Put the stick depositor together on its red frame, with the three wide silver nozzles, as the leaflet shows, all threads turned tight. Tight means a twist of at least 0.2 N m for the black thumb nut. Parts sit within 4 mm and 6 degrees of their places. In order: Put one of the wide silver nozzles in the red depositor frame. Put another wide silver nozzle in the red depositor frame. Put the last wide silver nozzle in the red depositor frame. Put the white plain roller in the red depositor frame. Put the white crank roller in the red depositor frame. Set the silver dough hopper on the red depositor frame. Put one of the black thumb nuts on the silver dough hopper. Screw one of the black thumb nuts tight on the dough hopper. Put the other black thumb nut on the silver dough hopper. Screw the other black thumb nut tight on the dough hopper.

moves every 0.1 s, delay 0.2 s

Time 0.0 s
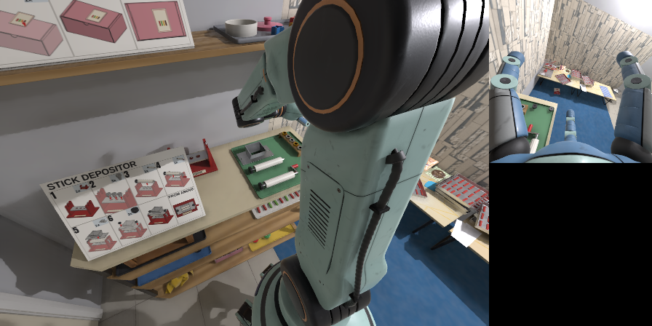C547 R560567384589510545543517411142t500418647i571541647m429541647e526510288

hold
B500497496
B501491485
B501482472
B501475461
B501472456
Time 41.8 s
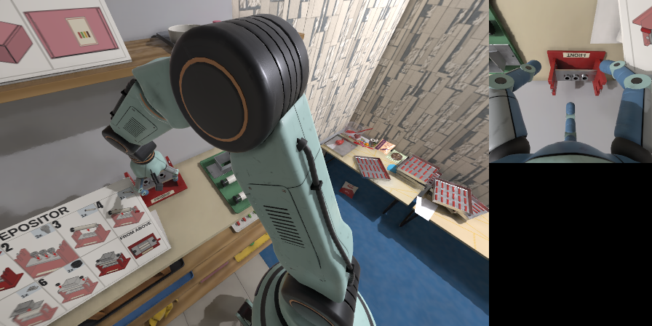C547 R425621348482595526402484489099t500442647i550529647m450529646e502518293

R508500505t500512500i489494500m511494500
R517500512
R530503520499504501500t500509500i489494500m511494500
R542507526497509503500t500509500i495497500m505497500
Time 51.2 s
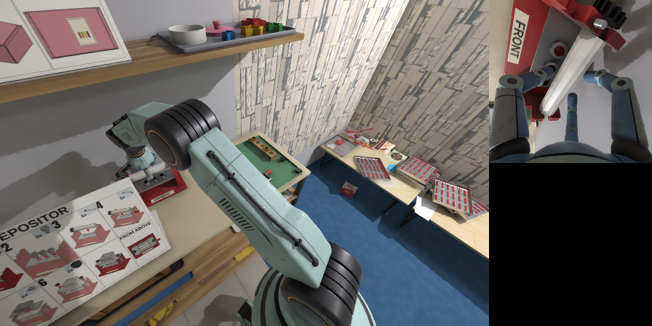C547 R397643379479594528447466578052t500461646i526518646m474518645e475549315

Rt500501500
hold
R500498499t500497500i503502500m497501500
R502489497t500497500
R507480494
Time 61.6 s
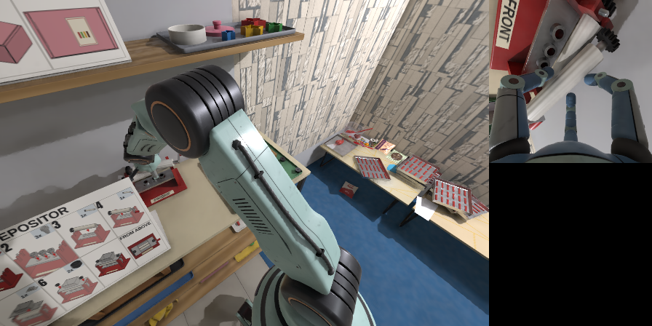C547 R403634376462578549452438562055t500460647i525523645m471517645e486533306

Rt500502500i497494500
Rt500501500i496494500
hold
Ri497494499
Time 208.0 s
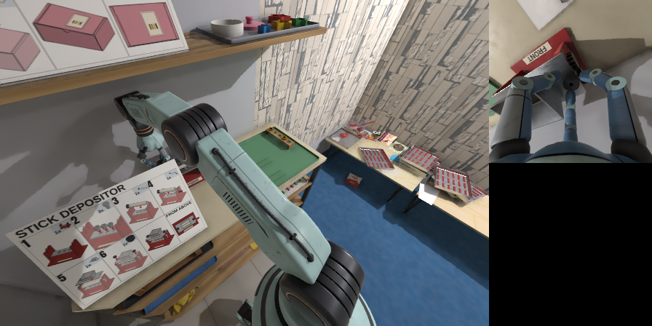C547 R413633381500600500409500542034t500475647i522512647m479513646e477556323

R499494501
hold
hold
R500500500500485500500t500505500i496498500m504498500
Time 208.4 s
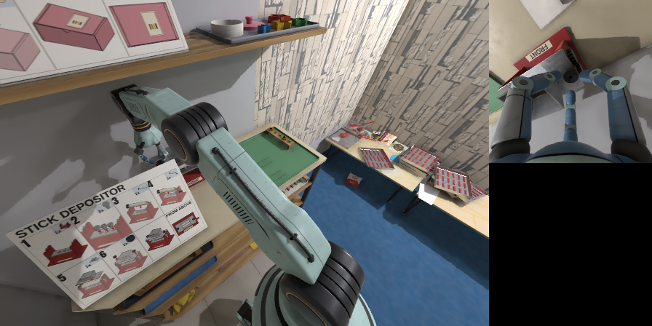C547 R413628381500600500409500542034t500475647i522512647m479513646e477555323

R500500500500470500500
R500500500500465500500t500505500i496498500m504498500
R500500500500466500500t500505500i496497500m504497500
R500500500499466500500t500505500i496497500m504497500
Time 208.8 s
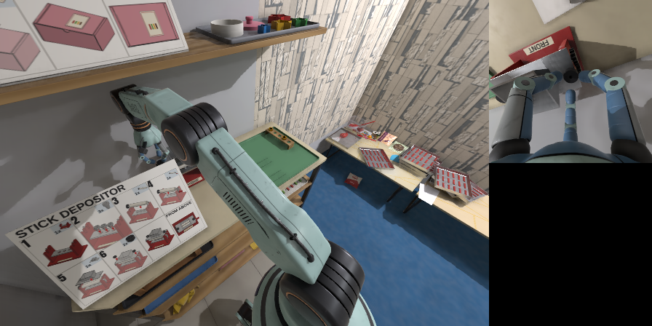C547 R413628381500600500402500521028t500478647i520511647m481511646e477555323

R500500500499465500500t500505500i496497500
R500500500500465500500t500505500i495498500m504498500
R500500500500466500500t500505500i495498500m504498500
R500500500499466500500t500505500i495498500m504498500
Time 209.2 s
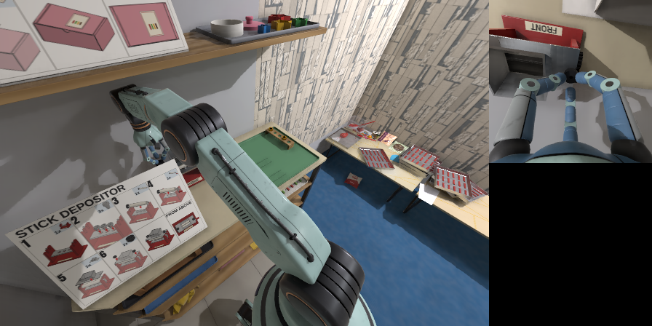C547 R413628381501600500405501469017t500484647i515508647m485509646e477556323

R500501500499466500500i496497500m504497500
R500501500500465500500t500502499i497498499m502499499
R500500499500465500500t500506497i492495496m508496496
R500500499499465500500t500501500i499500500m502499500
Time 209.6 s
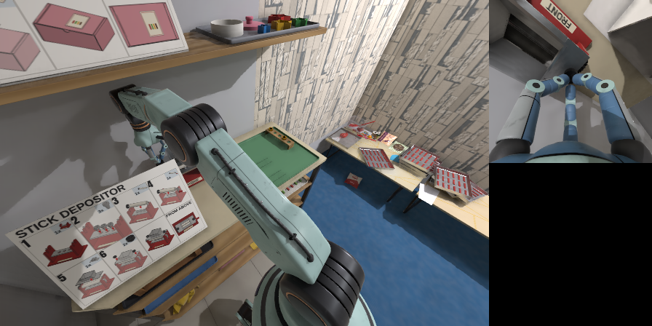C547 R413628381501600500428501430008t500489647i511506647m489507647e477556323

R500501500499465500500t500499501
R500501501499465500500
R500500500500466500500
R500500500500466500500
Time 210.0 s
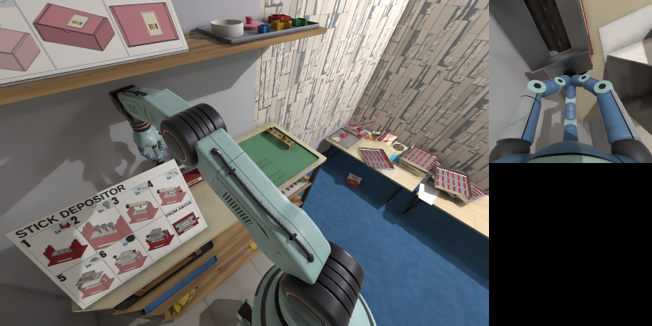C547 R413629381502600501480501402002t500491646i508505646m492505646e477556323

R500502499499468500500
R499508500499480500500
R499512500500497500500
R500509500501524500500
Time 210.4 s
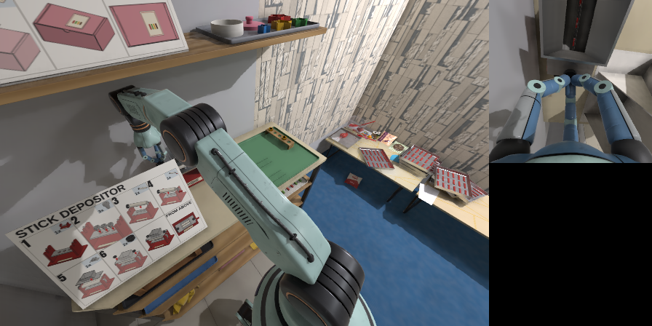C547 R413629381502600501531501405003t500491647i508505647m492505646e477556323

R500508499501547499500
R500508500501558499500
R500508500501560500500
R500508500501560500500m499500501
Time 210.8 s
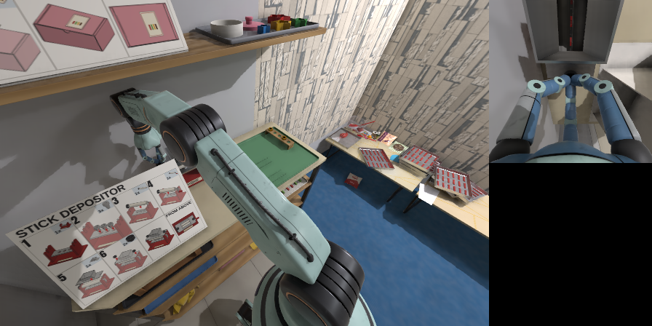C547 R413631381501600502501502400002t500491646i508504646m492505646e476556323

R500508500501561499500
R500508500501561499500t500499501
R500508500501561500500m498500501
R500508500501561500500
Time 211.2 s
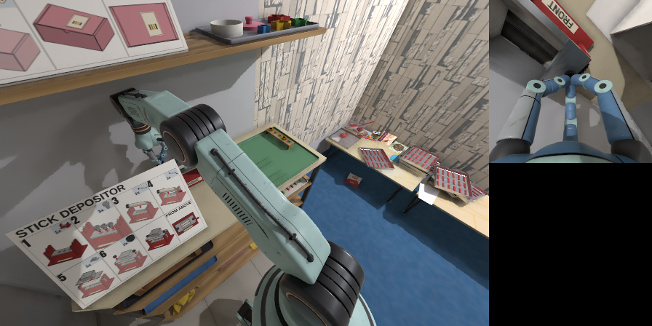C547 R413631381502600502423502436002t500491646i508504646m493505646e476556323

R500508500501560499500
R500508500501560499500t500498501
R500508501501561500500
R500508501501560500500i500501501
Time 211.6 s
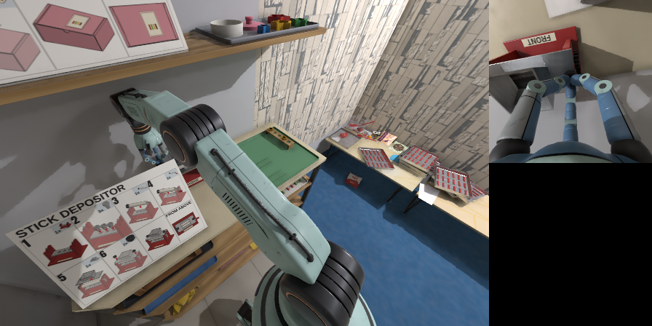C547 R413631381501600502400501509002t500491646i508504646m492505646e476556323

R500508501502560499500m498500502
R500508501502561499500
R500508500501560500500m497500502
R501509500501561500500t500498501i500502501
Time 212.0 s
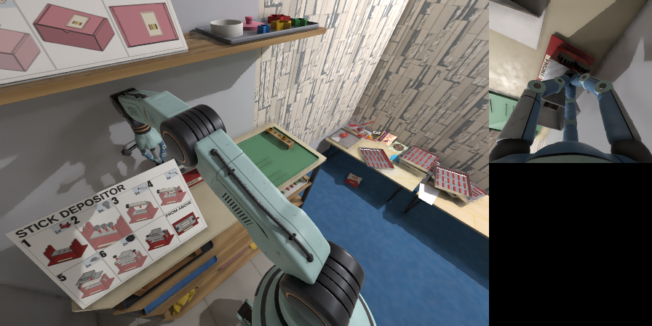C547 R413631381502600502455499589002t500491646i508504646m492505646e476556323

R500509500501561499500
R500509500501561499500
R500509500502556499500i500503501
R501509500501535499500
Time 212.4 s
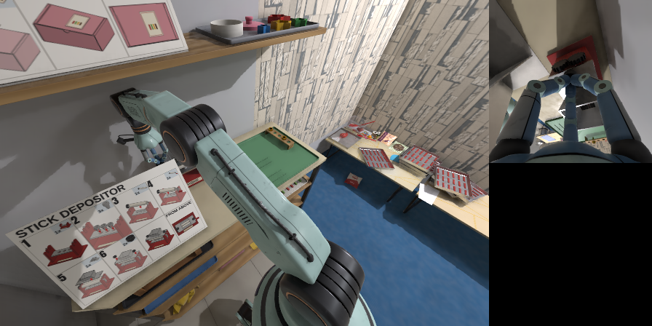C547 R413631381501600501531498595002t500491646i508504646m493504647e476556323

R501509500500513499500
Rm496501501
hold
R500507501t500497501i500503501
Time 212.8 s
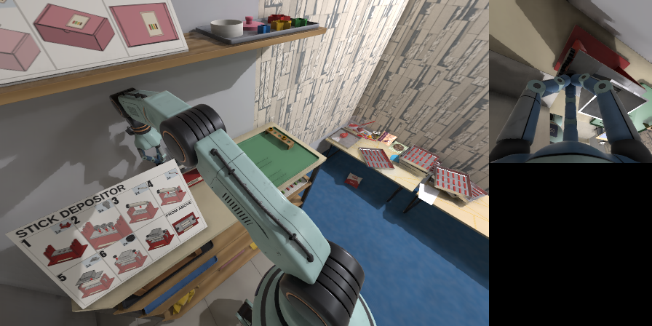C547 R413631381501600502582498558002t500491646i508504646m493504647e476556323

R501501501m496501501
R501495500500497500500
R500494500499476500500i500503501m499500500
R500496500498453500500t500501500i500499500m502500500
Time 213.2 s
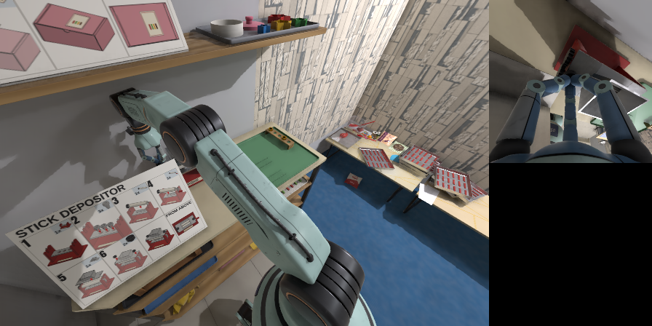C547 R413631381502600502582498557004t500490646i508505647m490505647e476556323

R500500500498444500500m503499499
R500501500499441500500t500502499i500498499
R500501500499440500500
R500500500498441500500m501500500
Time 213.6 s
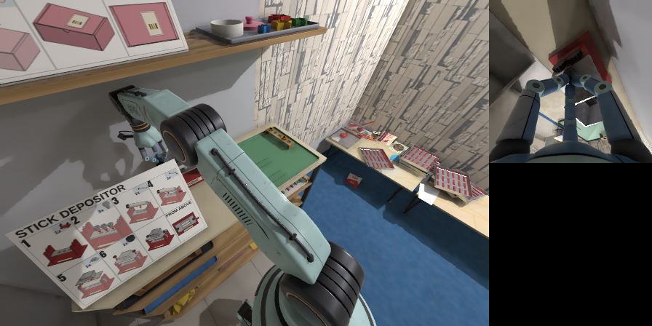C547 R413629381502600501538498593005t500489647i508506647m490505647e477556323

R500500500498441500500
R500500500498440500500
R500500500498441499500
R500500500498441499500
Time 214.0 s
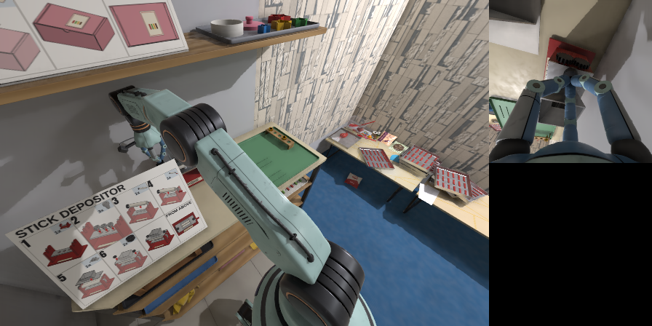C547 R413629381501600502451499587003t500490646i508505646m492505647e477556323

R500501500498441500500
R500501500498441500500
R500500500498441500500
R500500499498440500500
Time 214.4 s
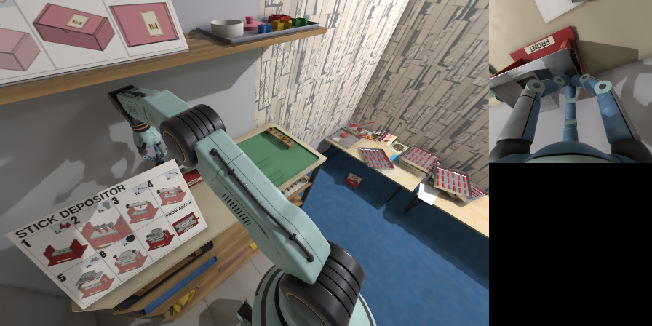C547 R413629381502600501401502515003t500490646i508505646m492505647e477556323

R500501499498441500500
R500500500498440500500
R500500500498441500500
R500500500499441500500
